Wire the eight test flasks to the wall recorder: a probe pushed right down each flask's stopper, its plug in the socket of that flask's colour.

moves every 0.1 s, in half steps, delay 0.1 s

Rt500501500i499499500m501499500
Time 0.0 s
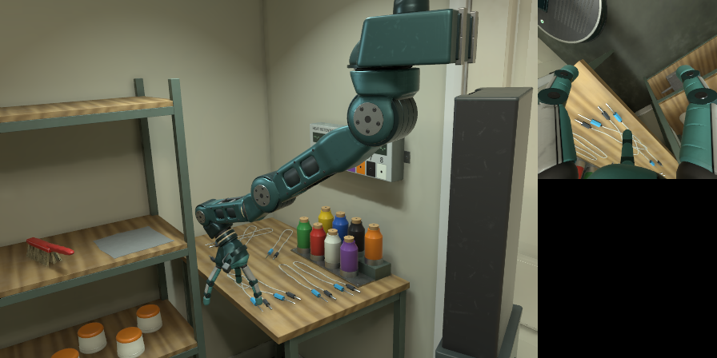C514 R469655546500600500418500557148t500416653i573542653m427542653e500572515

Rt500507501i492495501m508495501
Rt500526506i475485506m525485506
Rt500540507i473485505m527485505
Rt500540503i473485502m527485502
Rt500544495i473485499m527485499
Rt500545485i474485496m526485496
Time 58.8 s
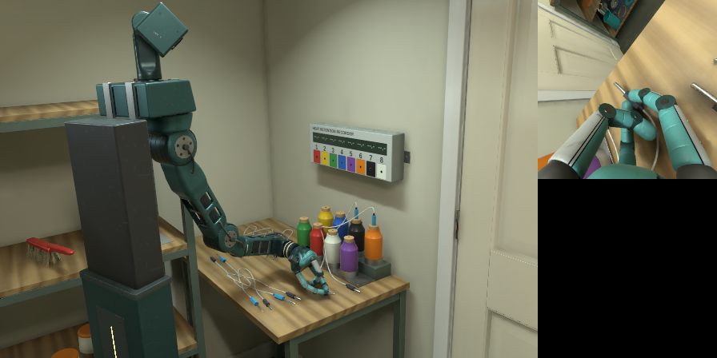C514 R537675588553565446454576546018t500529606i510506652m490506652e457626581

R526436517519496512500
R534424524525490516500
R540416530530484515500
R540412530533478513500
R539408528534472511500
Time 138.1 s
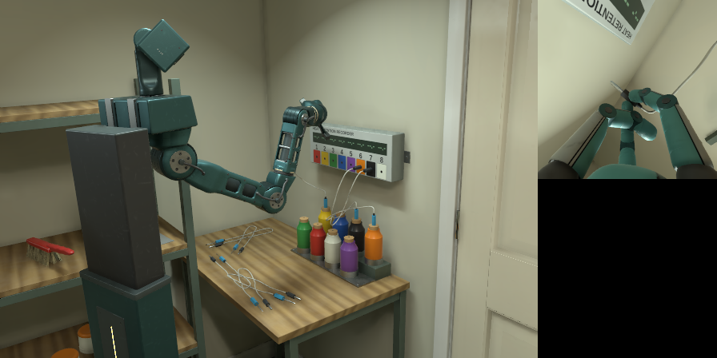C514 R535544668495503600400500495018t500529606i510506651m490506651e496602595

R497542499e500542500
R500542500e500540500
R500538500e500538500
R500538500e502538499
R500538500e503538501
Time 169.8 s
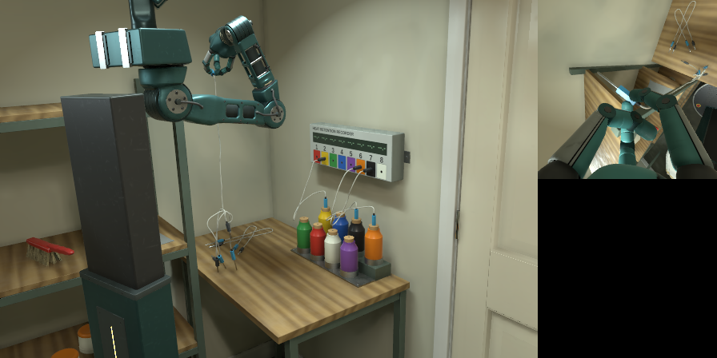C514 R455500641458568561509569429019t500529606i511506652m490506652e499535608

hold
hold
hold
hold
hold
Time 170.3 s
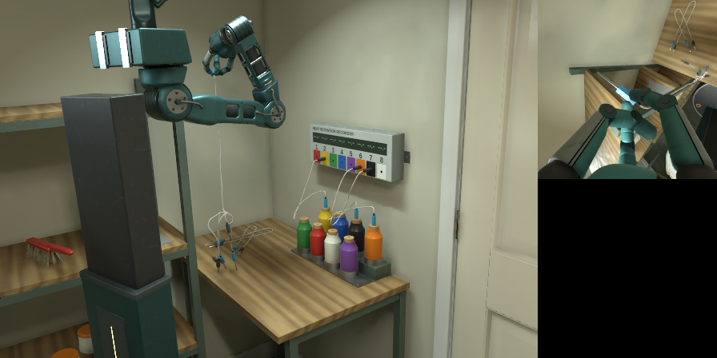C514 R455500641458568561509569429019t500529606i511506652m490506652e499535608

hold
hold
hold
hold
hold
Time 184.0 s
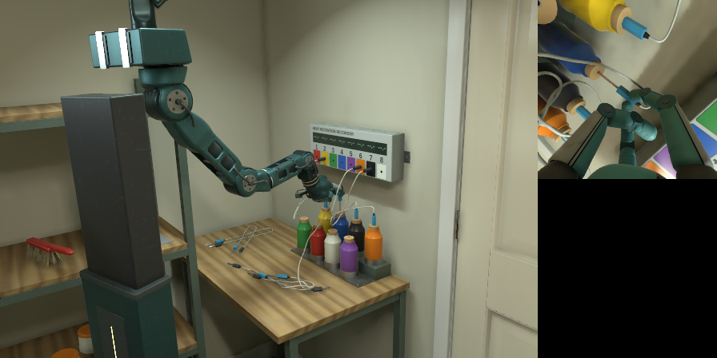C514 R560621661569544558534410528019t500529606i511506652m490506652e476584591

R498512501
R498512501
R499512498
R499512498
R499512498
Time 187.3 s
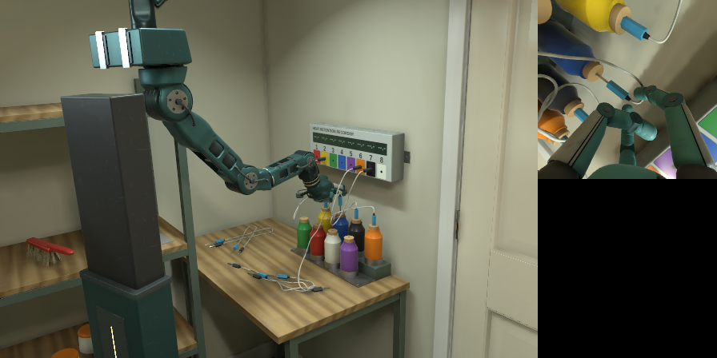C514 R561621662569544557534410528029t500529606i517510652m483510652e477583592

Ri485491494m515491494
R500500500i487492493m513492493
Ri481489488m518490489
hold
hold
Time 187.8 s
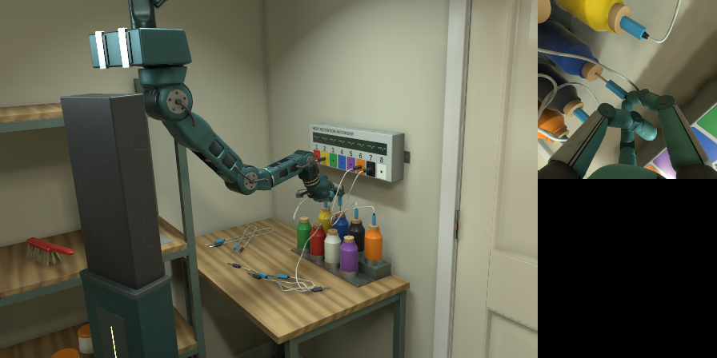C514 R561621662569544558534410528013t500529606i507504650m493504651e477583592

Ri483490488
hold
hold
R500514500
R500524500
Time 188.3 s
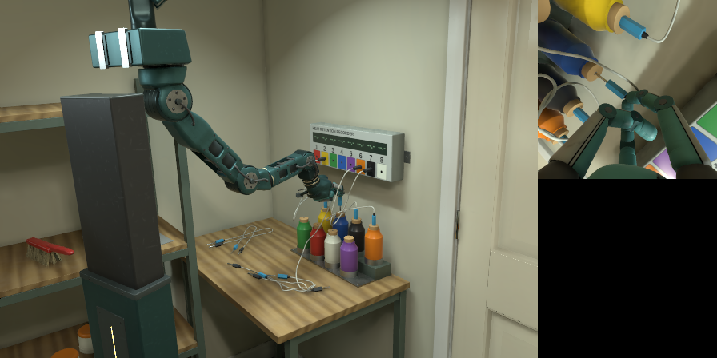C514 R561621662569544558534410528013t500529606i506504650m493504651e477583592

R500530500
R500530500
R497538499
R498546501
R502540503
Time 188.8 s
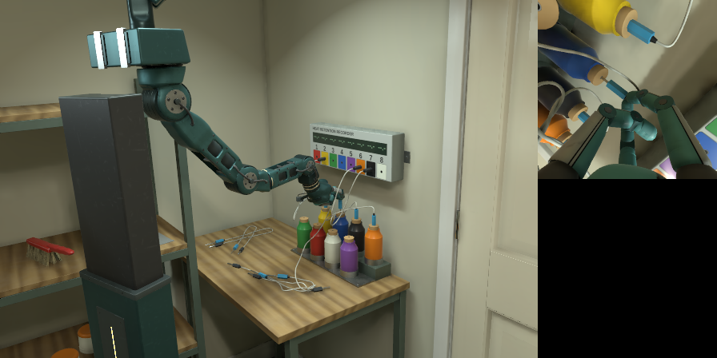C514 R561626662569543558533410527013t500529606i506504650m493504651e477583592

R499538503
R498544501
R498542501
R499544503
hold
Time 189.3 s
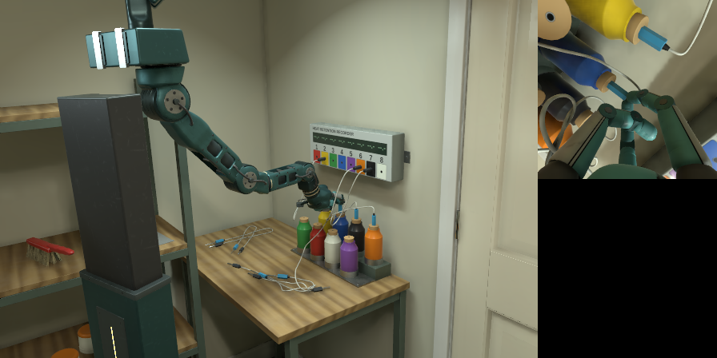C514 R561629662570541558532409526014t500529606i507504651m492504651e477582592

hold
R499518503
R499500503
R499498503
R499498503
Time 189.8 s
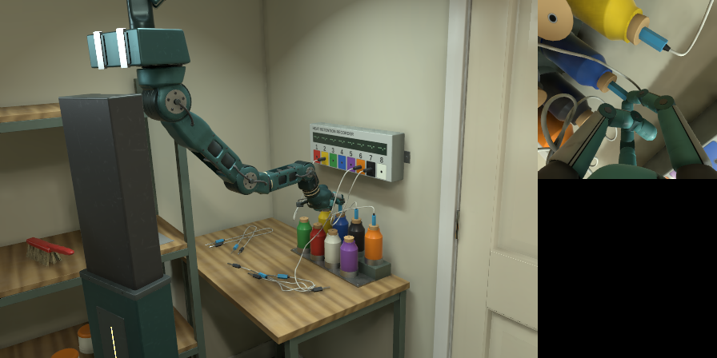C514 R561629662569544558534410528014t500529606i507504651m492504651e476583591

hold
hold
Ri499500497m501500497
Ri511506499m489506499
hold
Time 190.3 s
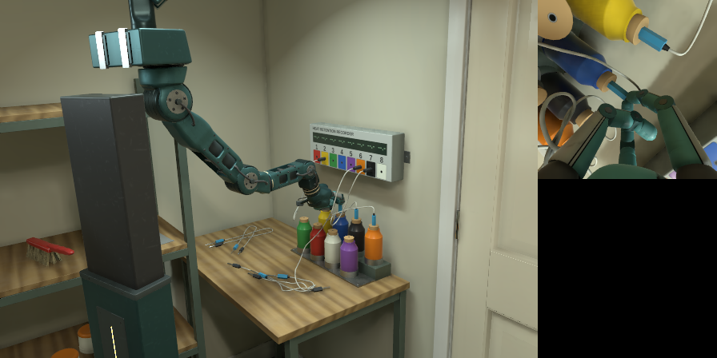C514 R561629662569544557534410528015t500529606i507504650m492505650e476583592

Ri511506498m489506498
Ri507504502m493504501
Ri502501503m498501503
Rm501499504
Ri498499502m503498502
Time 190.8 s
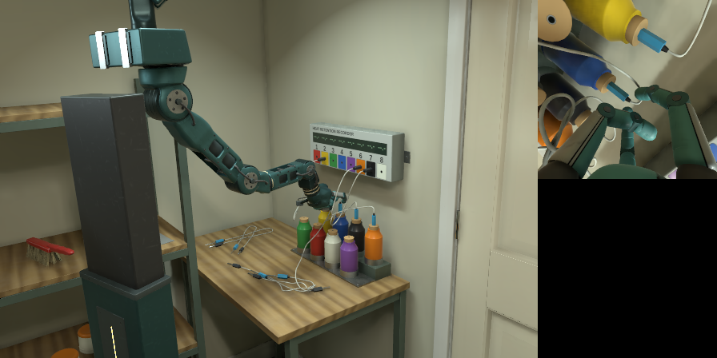C514 R561629662569544558534410528033t500529606i519511651m480512651e477582592

hold
hold
hold
R490494490
R476486479
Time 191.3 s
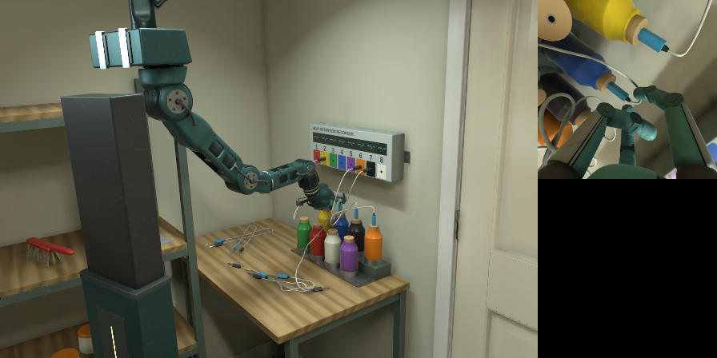C514 R561629662569544558534410528029t500529606i517510652m483510652e476583591

R462478466
R447474456
R427480449501498497500
R412492447503498498500
R417508448508506509500
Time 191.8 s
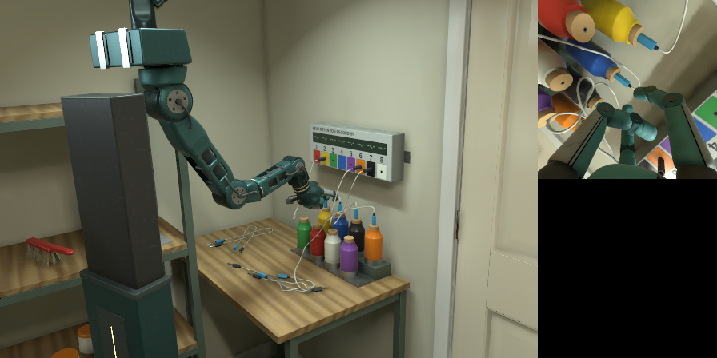C514 R546623651569544558533410528029t500529606i517510652m483510652e461596579

R432520454515514522500
R453530462524522537500
R467538471531528549500
R476542474531530554500
R478544473529532555500
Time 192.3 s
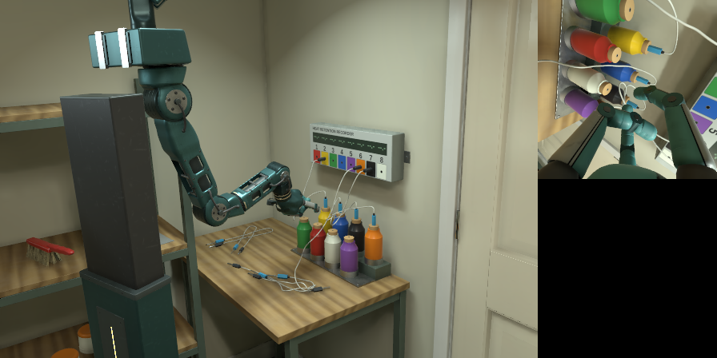C514 R531630641564553555562422502029t500529606i517510652m483510652e453600570

R478544473527532556500
R478546473526532557500
R478546473524532558500
R480546472524532558500
R480546472524534558500
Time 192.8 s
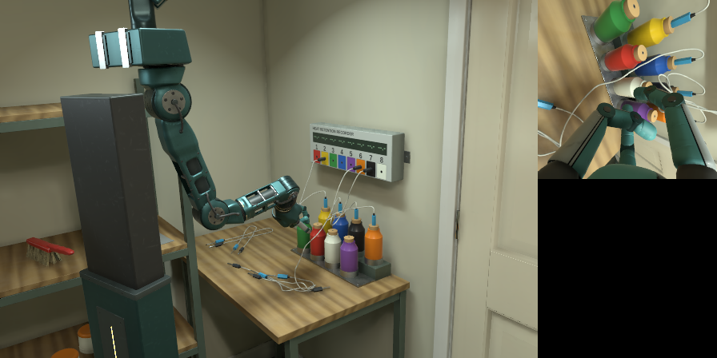C514 R525643633549570553587466464029t500529606i517510652m483510652e454601566

R481546474524534558500
R481544474523534556500
R480542472523536556500
R477542472521536557500
R478542473521536557500
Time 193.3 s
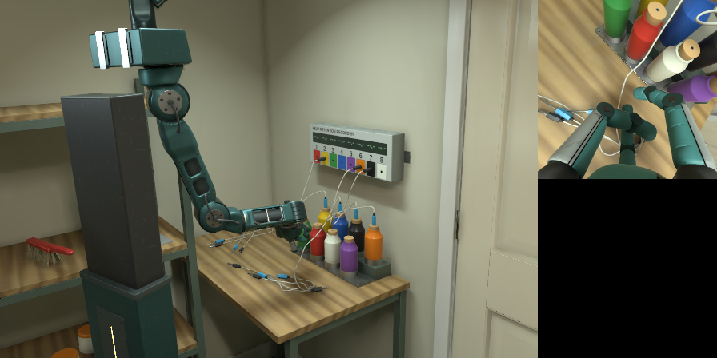C514 R519655626527578557573522436029t500529606i517510652m483510652e455601562

R478540473521538557500
R477540472521538557500
R475540473520538555500
R476536474519538554500
R479532475516534548500
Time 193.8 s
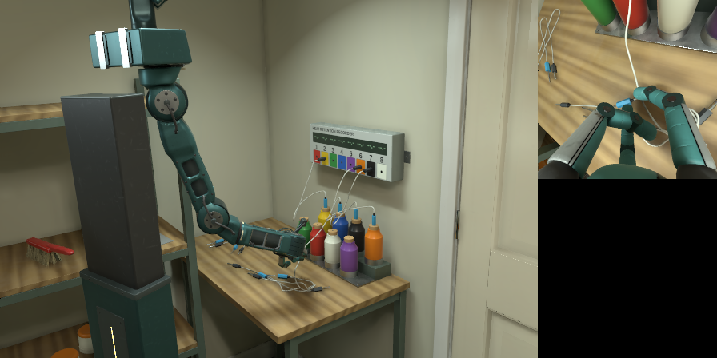C514 R512666619508574567524564427029t500529606i517510652m483510652e456601559

R481528479514530540500
R487520485511524531500
R490514490506516522500
R494508494502508512500
hold
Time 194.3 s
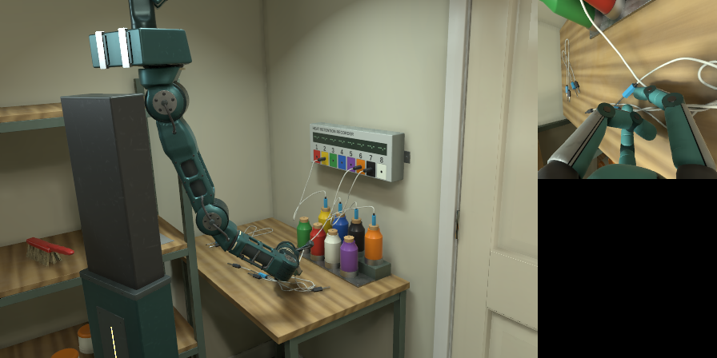C514 R508671615501568574487573433029t500529606i517510652m483510652e456601557

hold
hold
hold
R502496503494490494500
R503490510488480486500
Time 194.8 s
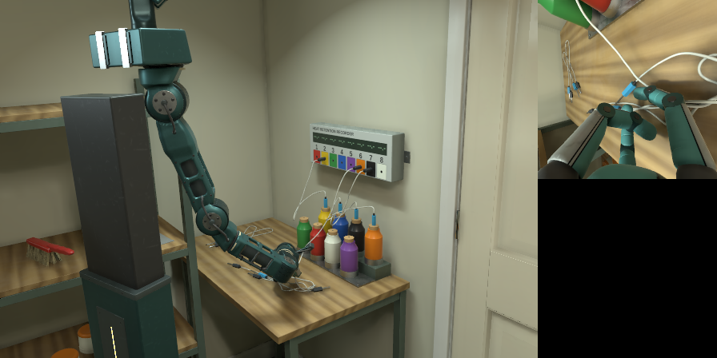C514 R507671615500568573489572432029t500529606i517510652m483510652e456601558

R505486513480470481500
R506486515475462477500
R507484517469456474500
R505484518464452470500
R503484517462452469500
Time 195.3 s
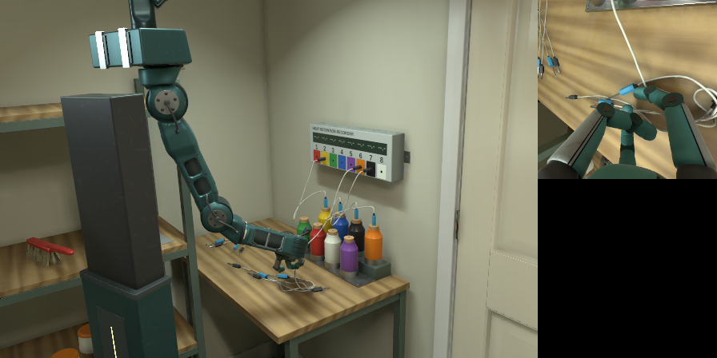C514 R509668619495585552531551420029t500529606i517510652m483510652e459600562

R500484516462454469500
R499486514462456469500
R499486514461456467500
R496486514461456467500
R496486514459458468500
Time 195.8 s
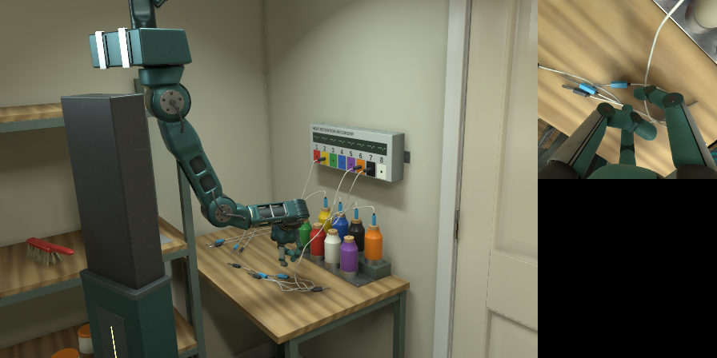C514 R509664622508598518572507431029t500529606i517510652m483510652e459599569

R494486513458460467500
R491486512460460466500
R492486509464464470500
R493486508471470473500
R494488506479478480500
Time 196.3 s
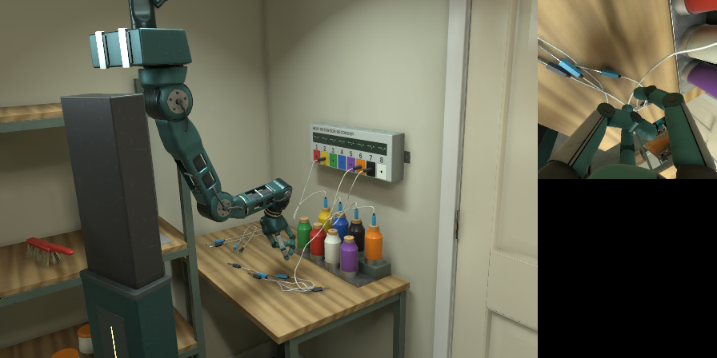C514 R508661624535593491586464463029t500529606i517510652m483510652e455598577

R495492503483486487500
R499494503492492493500
R501498502
R500500500500500500500
hold
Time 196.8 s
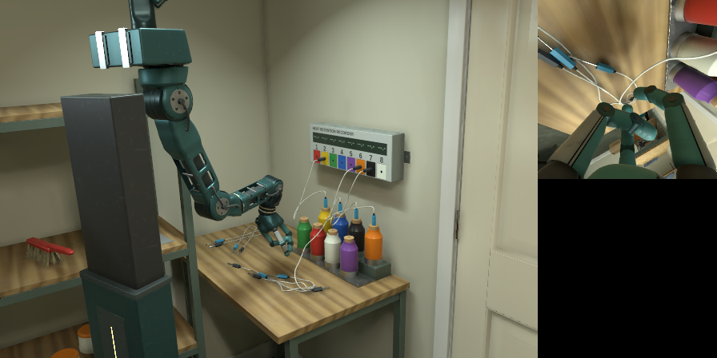C514 R508659624542590487586456473029t500529606i517510652m483510652e454598579

R499502498
R500512500e500508500
R500526500e500526500
R500538500e500540500
R500542500e500544500
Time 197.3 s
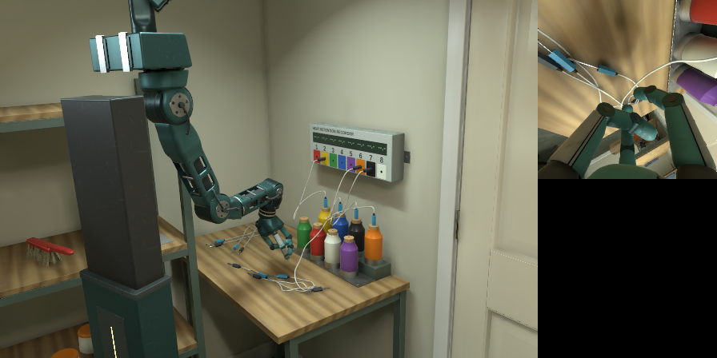C514 R508664624542590487586456473029t500529606i517510652m483510652e454603579

R500536500e500538500
R500520500e500522500
hold
hold
hold
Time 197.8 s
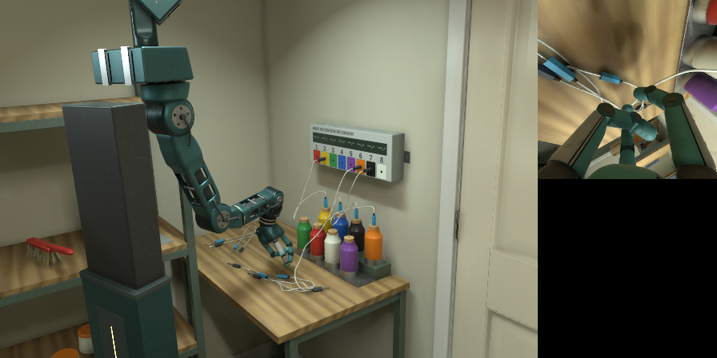C514 R508669624542590487586456472029t500529606i517510652m483510652e454608579

hold
R501512502
R501522502
R500518500
hold
hold
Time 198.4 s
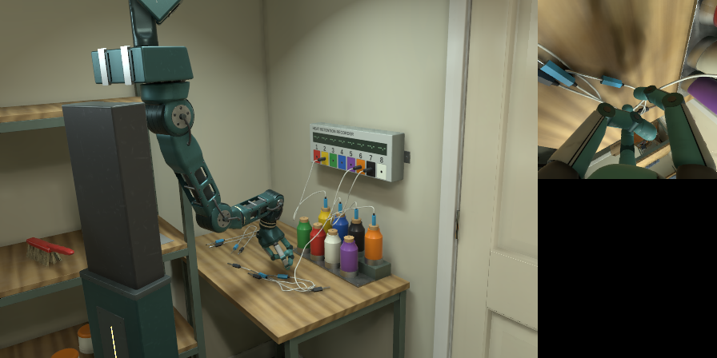C514 R508672624542590487586456473029t500529606i517510652m483510652e454608579

hold
hold
hold
R499498503496488498500
R499496503492476493500
R499492503488464491500
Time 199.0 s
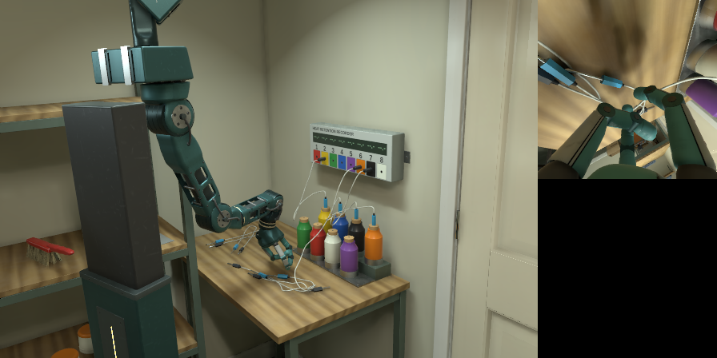C514 R508672625545589488587454481029t500529606i517510652m483510652e454608579

R497490502485454490500
R496490505480444489500
R496490505477440488500
R496490505476440491500
R495492503476440491500
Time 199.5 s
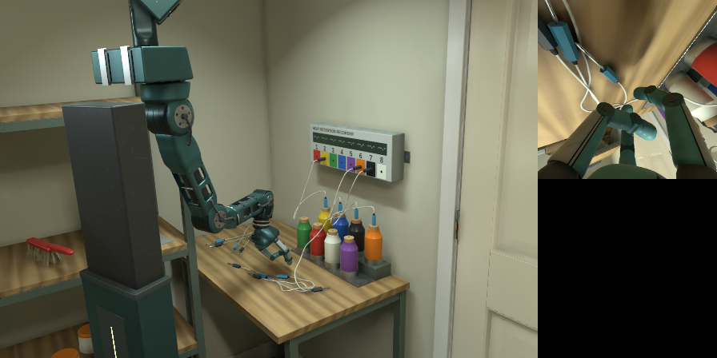C514 R507669626557582498578447533029t500529606i517510652m483510652e450609579

R495494503474440492500
R496494500473442493500
R494494501471442494500
R494496501470442496500
R492496502468442497500
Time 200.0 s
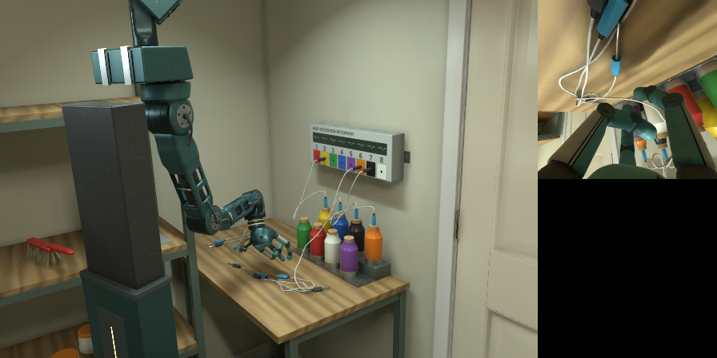C514 R506667627559580510543458580029t500529606i517510652m483510652e446609578

R492496502468444497500
R490496503467446498500
R489496501465446499500
R489496501463446500500
R489496501463446503500
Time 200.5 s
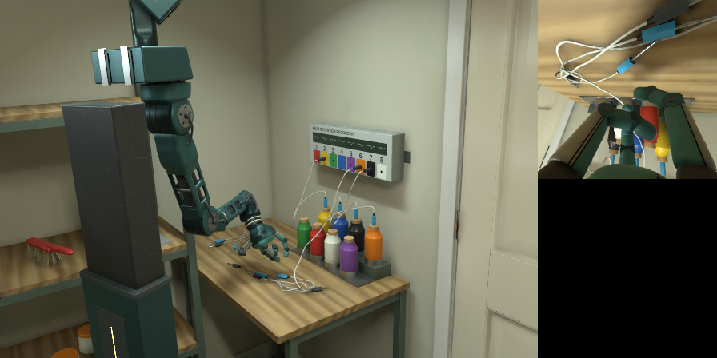C514 R503666627553584513495487599029t500529606i517510652m483510652e444610578

R488498500461448504500
R488498500460448502500
R489498501460448502500
R489500501460448502500
R491502501458448503500
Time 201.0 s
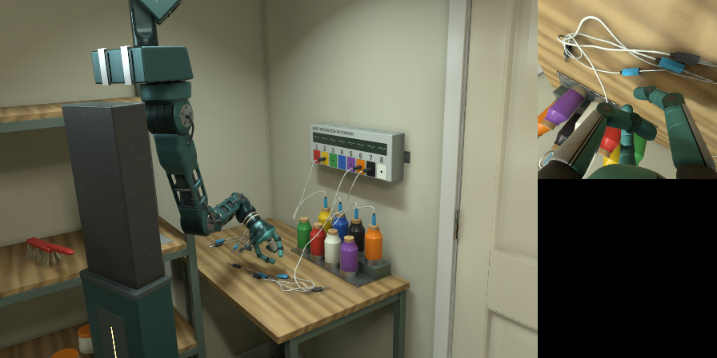C514 R500666627545589505449521584029t500529606i517510652m483510652e442610578

R491502501457448502500
R494502501457450502500
R494504501457452502500
R496504500462456501500
R496506500469464502500
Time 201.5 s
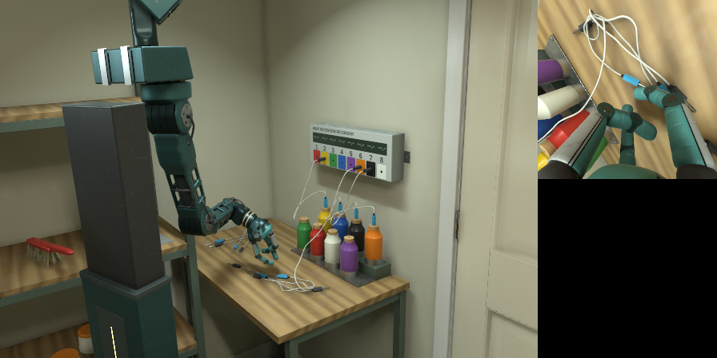C514 R498667627544589490420545539029t500529606i517510652m483510652e440610578

R497516499480478502500
R500524500491490501500
R500518500
hold
hold
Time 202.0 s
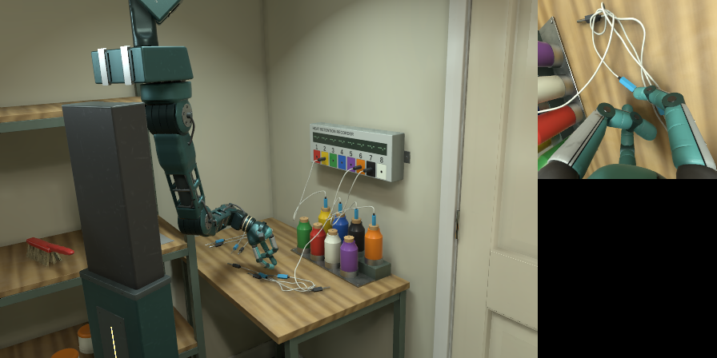C514 R498670627545588486416547526029t500529606i517510652m483510652e440610579

R500500500
hold
hold
R504498500509510499500
R506496499520520498500
R508496498529532497500
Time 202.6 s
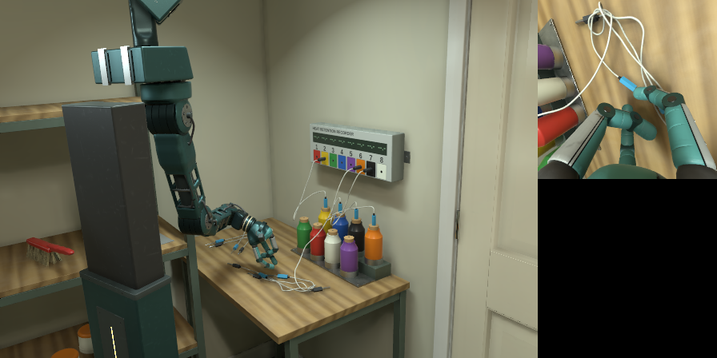C514 R499670627545589489418545535029t500529606i517510652m483510652e440610579

R510496497536542498500
R512492498542548497500
R514492497544552496500
R514494497544556496500
R514496497544556496500
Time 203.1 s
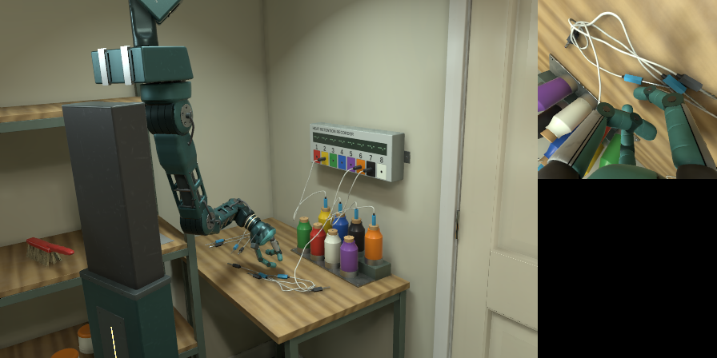C514 R502669627546589503447525581029t500529606i517510652m483510652e442610579

R512496498543556494500
R510498497543556494500
R510498497542556497500
R510500497542558497500
R509500499540558498500
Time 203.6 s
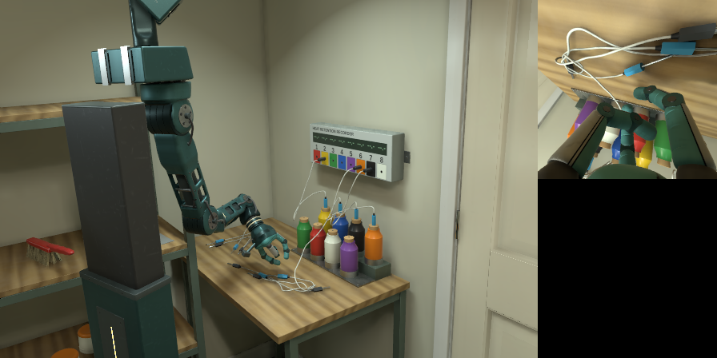C514 R505668626554583511496490599029t500529606i517510652m483510652e444610579

R508500498538558499500
R508500498538558499500
R505500497537560500500
R503500498535560501500
R505500497534562503500
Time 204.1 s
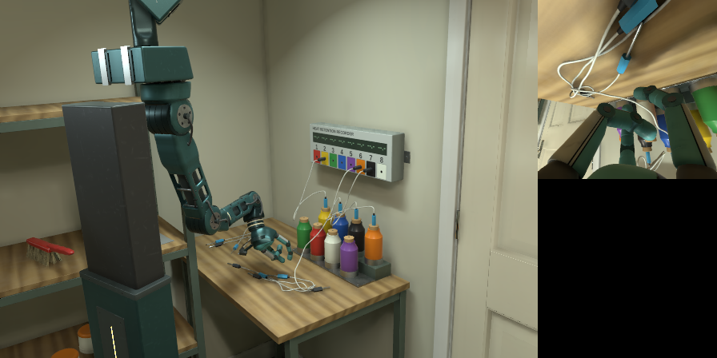C514 R507668625560579507546458578029t500529606i517510652m483510652e447609579

R504500500531562505500
R504500500530562508500
R503500498530564508500
R503500498528566509500
R502502499528566512500
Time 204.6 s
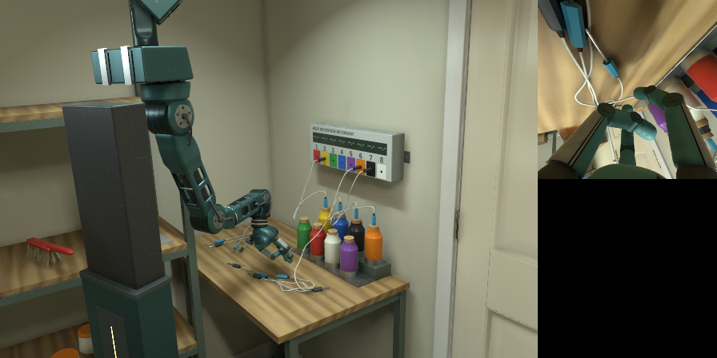C514 R508668625556583494581447524029t500529606i517510652m483510652e450608579

R502502499526564513500
R501504497521556513500
R500506496516546512500
R501514497511530507500
R501522502506514503500
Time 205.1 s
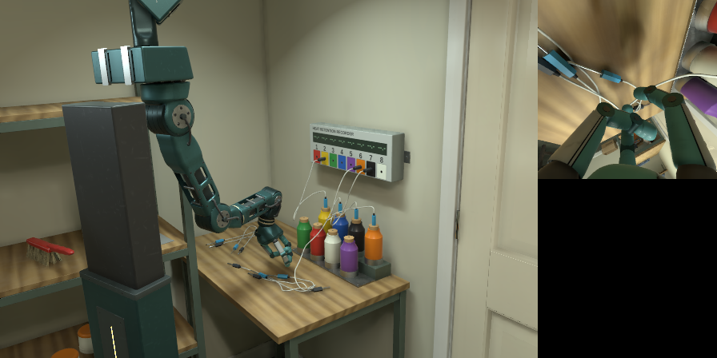C514 R507670624542590487586456476029t500529606i517510652m483510652e454608579

R501516502503504501500
R501506502
hold
hold
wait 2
R498498501496488498500
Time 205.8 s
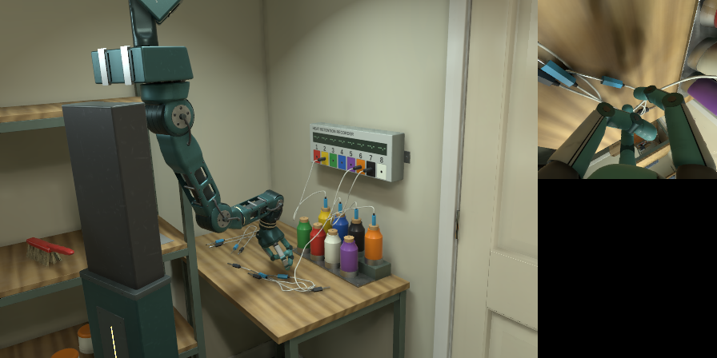C514 R508672624542590487586456473029t500529606i517510652m483510652e454608579

R498496501492476493500
R499492503488462491500
R498490504485454490500
R496490505481446488500
R497490502479440487500
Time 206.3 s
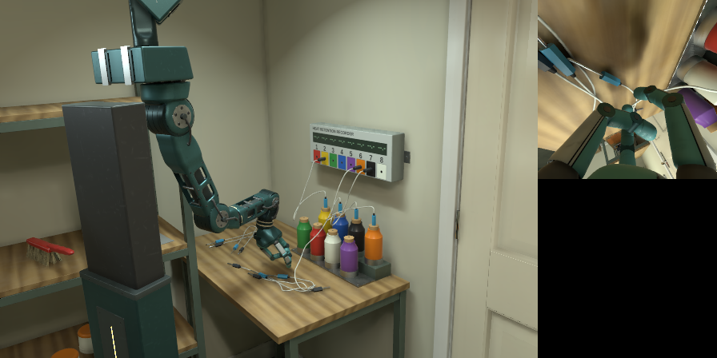C514 R507671625551586493586449505029t500529606i517510652m483510652e451608579

R497490502476440491500
R495492503474440492500
R496492505474440492500
R495494503473442493500
R494494501471442494500
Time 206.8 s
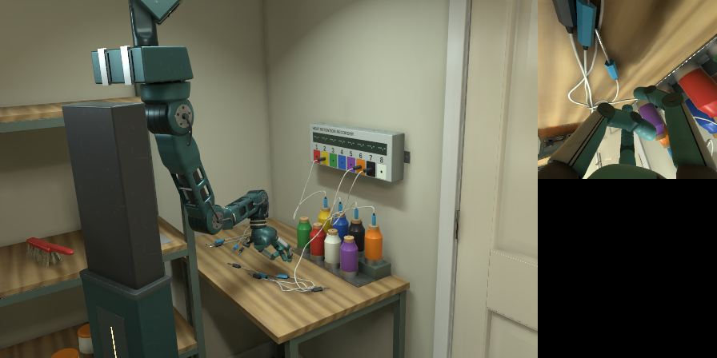C514 R507668626559581506563450560029t500529606i517510652m483510652e447609578

R494496501469442495500
R492496502470444496500
R492496502468444497500
R492496502465444499500
R489496501463446500500
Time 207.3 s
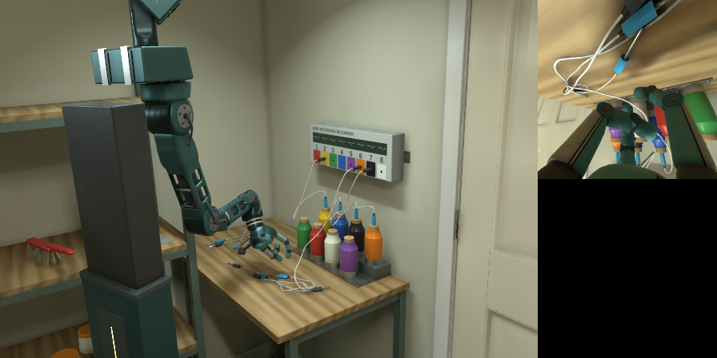C514 R505667627556581514519471594029t500529606i517510652m483510652e444610578

R489496501464448502500
R489496501464448502500
R488498500462448501500
R488498500460446502500
R489498501460448502500
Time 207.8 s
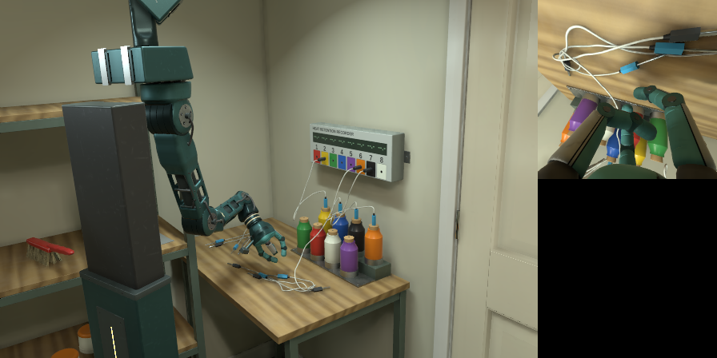C514 R502666627548587510471505596029t500529606i517510652m483510652e442610578

R489500501460448502500
R491502501458448503500
R491502501458450503500
R494502501457450502500
R494504501457450502500
